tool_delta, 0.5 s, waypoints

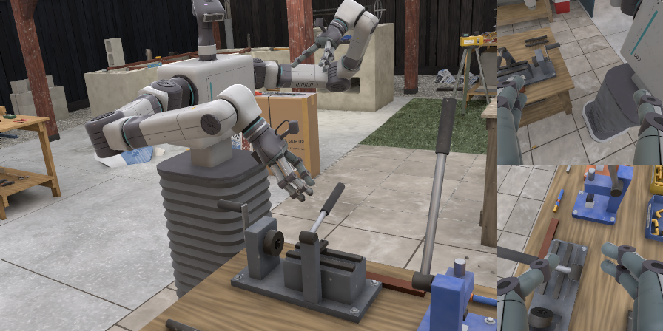R 91 378 981, 60 78 -17, -29 2 -96, 50, tips 0 -34 146, 12 33 147, -12 33 147. L 179 189 1579, -66 62 -43, -54 1 84, 126, tips 0 75 145, 12 -74 147, -12 -74 147. Camera 704, -3 31 95, 100 9 0

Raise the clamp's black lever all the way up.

R467403532476494438501t500500500i500500500m500500500 L500500500500500500500
